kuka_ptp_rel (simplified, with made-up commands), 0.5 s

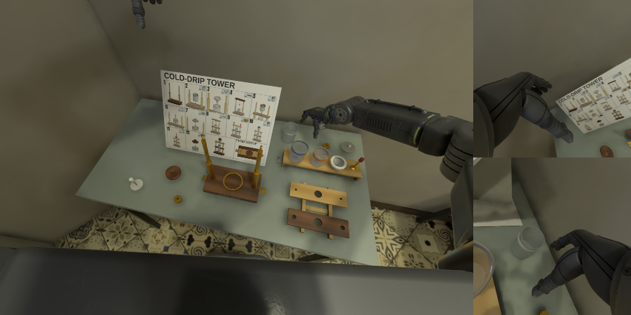R joints 75 42 -107 67 86 -24 5, 631 -253 95, 0 0 -100, 91 42 0, 79, tips 13 -7 104, 19 82 106, 5 86 105, -9 34 55, -18 33 50. L joints 142 44 -120 102 97 -69 54, 537 188 517, 0 0 -100, -100 0 0, 81, tips 13 10 103, 18 -89 104, 3 -90 105, -11 -90 102, -24 -88 86. Torso joints 766. Base. Head 3 59. Camera 122 3 681, 52 3 -85, 5 -100 0

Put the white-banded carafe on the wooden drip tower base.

R: PTP_REL {A1 0.95, A2 -5.92, A3 -0.15, A4 -1.66, A5 -5.72, A6 -1.83, A7 8.58}
